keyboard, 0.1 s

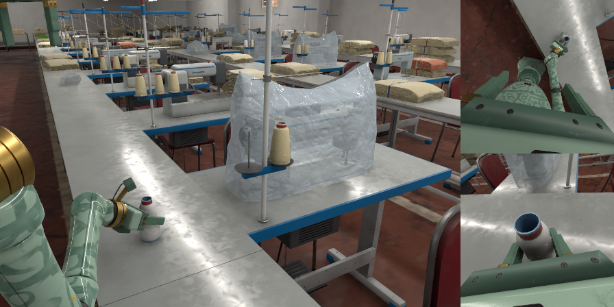R -220 518 854, 54 50 68, 78 0 -62, 49. L -418 38 773, 0 100 0, 96 0 -29, 110. Camera 576, 0 36 93, 100 1 0

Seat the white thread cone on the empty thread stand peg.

R> r4 x10
